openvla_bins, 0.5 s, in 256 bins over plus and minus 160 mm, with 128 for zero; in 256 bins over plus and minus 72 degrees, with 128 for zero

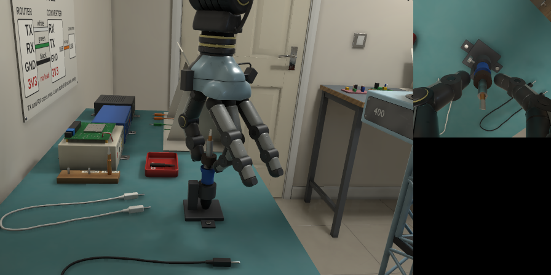R 4 31 613, -7 95 31, 65 28 -71, 35, tips 0 -30 176, 30 124 157, 0 28 178, -30 124 157. Camera 1186, 6 -95 -31

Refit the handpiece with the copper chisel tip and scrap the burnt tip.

128 127 128 134 41 99 58 128 128 128 128 129 128 128 128 128 128 128 128
